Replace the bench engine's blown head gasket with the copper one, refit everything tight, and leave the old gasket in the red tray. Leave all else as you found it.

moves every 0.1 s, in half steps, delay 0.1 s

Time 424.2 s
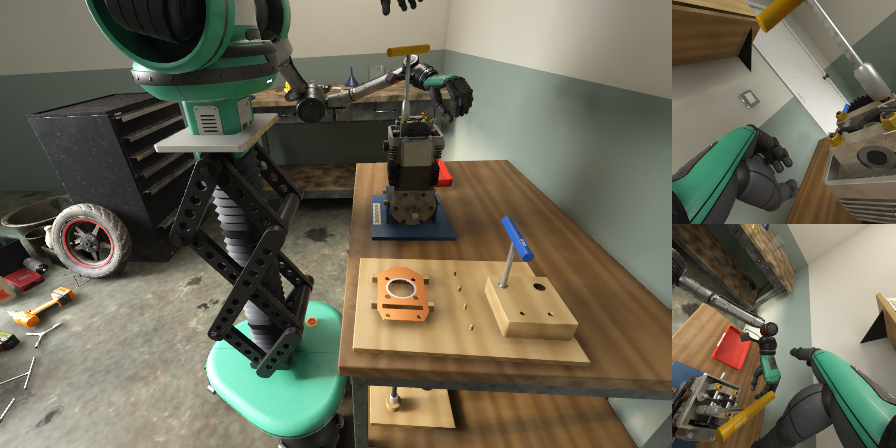C531 R537493455533594490536497593096t531469614i524628612m504635617r485630611l467615594e464419375 L577551467528580447466560573016t515469624i521438625m504438625r488437622l472435609e478549520

R499498508504496500500e500498502
R496496518508492499500e502500502
R491492533514490497500e506500499
R488488547522486494500e508504497
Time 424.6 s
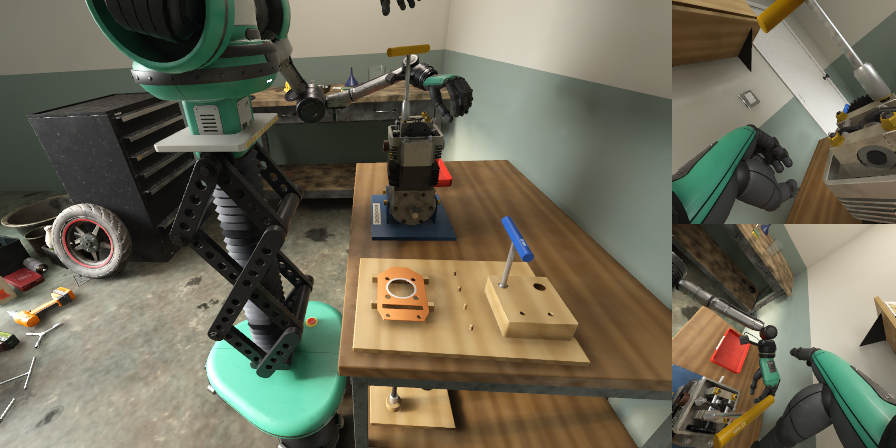C531 R537493457534594495533493594096t531469614i524628612m504635617r485630611l467615594e465419375 L577551467528580447466560573016t515469624i521438625m504438625r488437622l472435609e478549520

R489478557527486492500e510504495
R493470561533486487500e514506495
R497460560537490483500e515506493
R507456552538498478500e517508492
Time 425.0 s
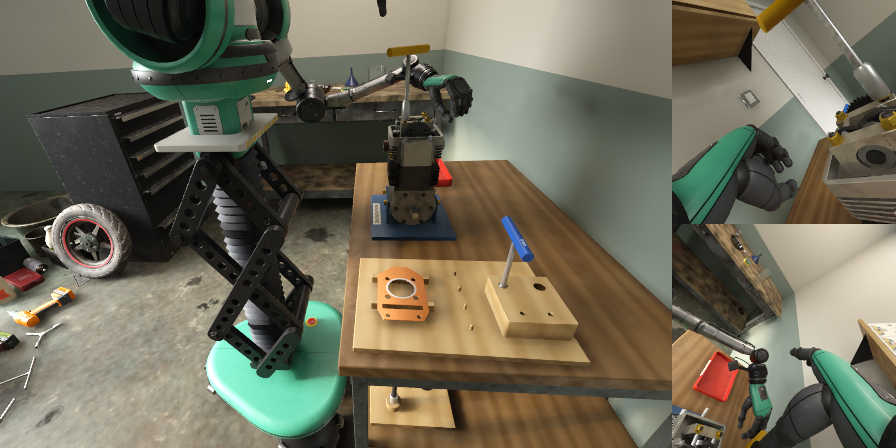C531 R535489468539591513524476594096t531469614i524628612m504635617r485630611l467615594e467420374 L576551468527580447466560573016t515469624i521438625m504438625r488437622l472435609e478549520

R518454541536506475500e519510492
R530454525532518473500e521512492
R541460504524528474500e523512492
R549474484514538479500e525514492
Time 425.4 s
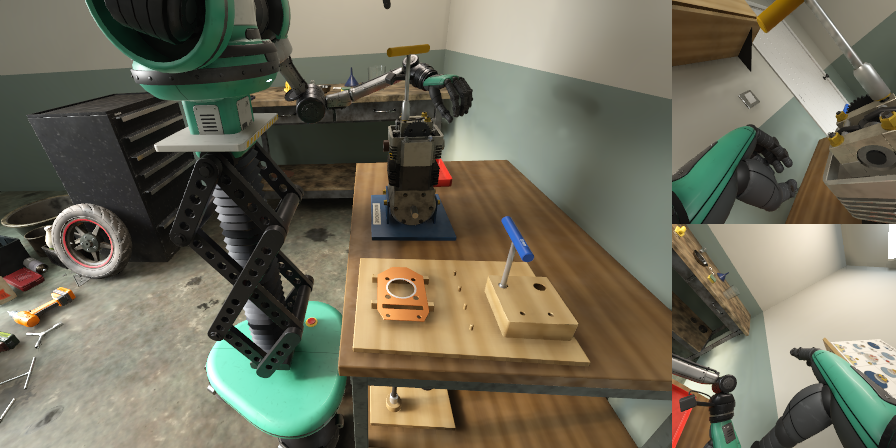C531 R539479478554578533520450584096t531469614i524628612m504635617r485630611l467615594e470421373 L577551467528580447466560573016t515469624i521438625m504438625r488437622l472435609e478549520

R549488465505546484500e527516492
R548506450495550492500e532518493
R539522442486550503500e532520493
R525534442481548516500e534522495
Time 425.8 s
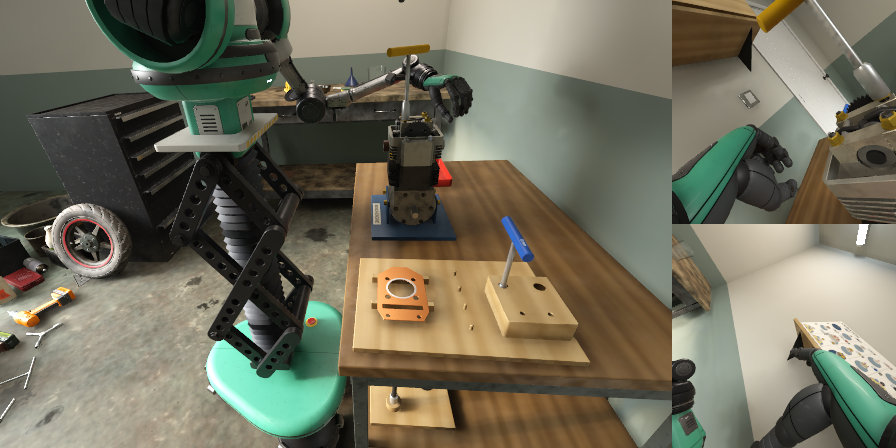C531 R550477470570570514541444572096t531469614i524628612m504635617r485630611l467615594e477425371 L577551467528580447466560573016t515469624i521438625m504438625r488437622l472435609e478549520

R509544445476542526500e536526497
R494548450475534532500e536526497
R482550459475526538500e534524499
R471550466476518540500e530524499
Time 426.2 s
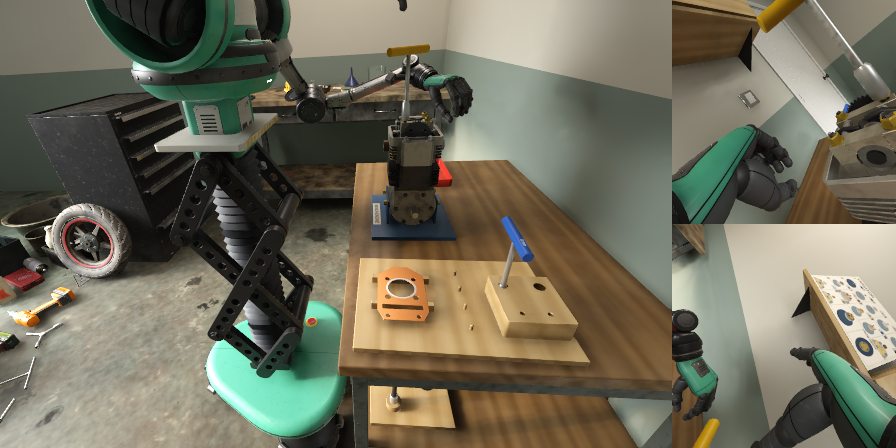C531 R551486458556581485568465565096t531469614i524628612m504635617r485630611l467615594e484431370 L577551467528580447466560573016t515469624i521438625m504438625r488437622l472435609e478549520

R465542473478512540500e526522500
R462536479481506536500e522522498
R467526485485502530500e518516498
R473520488488500523500e514514499
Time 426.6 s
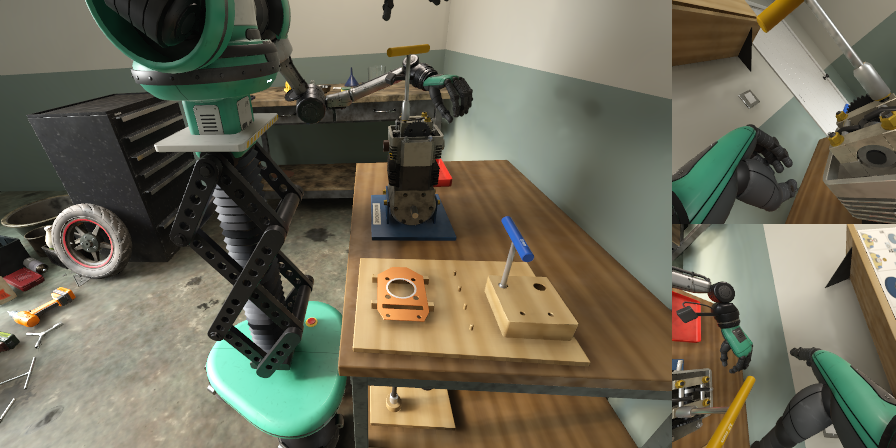C531 R543495452532589469578494562096t531469614i524628612m504635617r485630611l467615594e489435370 L577551467528580447466560573016t515469624i521438625m504438625r488437622l472435609e478549520

R481510494493500517500
hold
hold
hold
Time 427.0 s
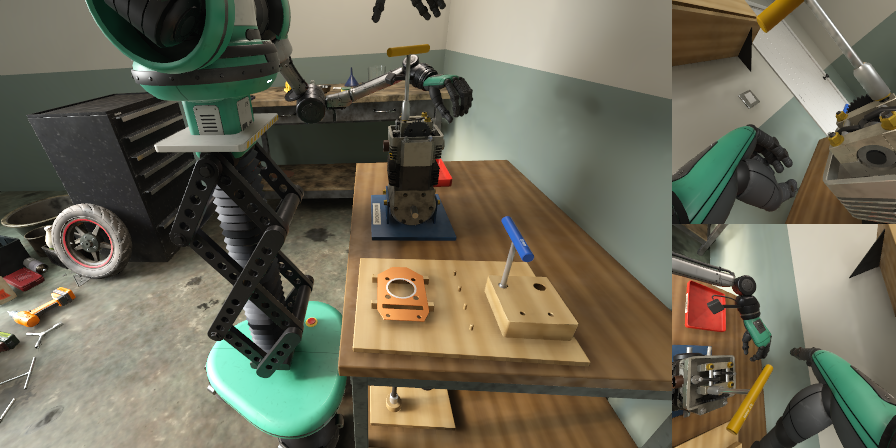C531 R540497451523591465578504563096t531469614i524628612m504635617r485630611l467615594e490436370 L577551467527580447466560573016t515469624i521438625m504438625r488437622l472435609e478549520

hold
hold
R500500498
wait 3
Rt488519510i498485509m500474508r503480510l505490508
Ri497480511
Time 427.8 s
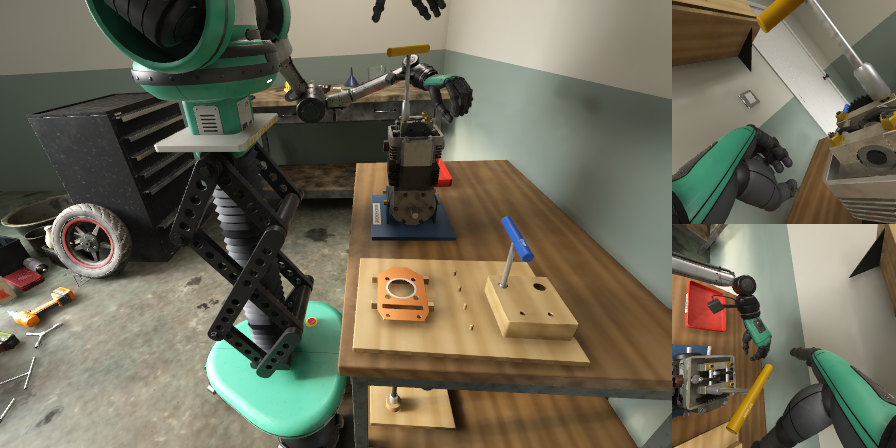C531 R540497451523591465578504563096t531469614i524628612m504635617r485630611l467615594e490436370 L577551467528580447466560573016t515469624i521438625m504438625r488437622l472435609e478549520

Rt489515507m500479506r502483507l504492506
Rt494506502i499491504m500492501r500493503l501498501
hold
Rt498500500m500499500
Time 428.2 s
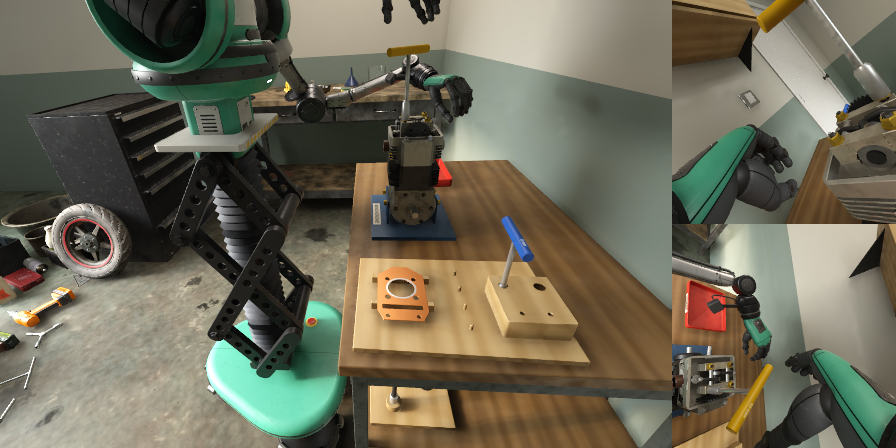C531 R540497451523591465578504563096t517487623i521608623m504607625r487608621l472604602e490436370 L577551467528580447466560573016t515469624i521438625m504438625r488437622l472435609e478549520

Rt499500500r500499500
hold
Rl500499501
Rt500494498i501511495m500513498r499511496l498505497
Rt500491497m500519494r498519491l495509493
Rm500518494r498519491l496507495
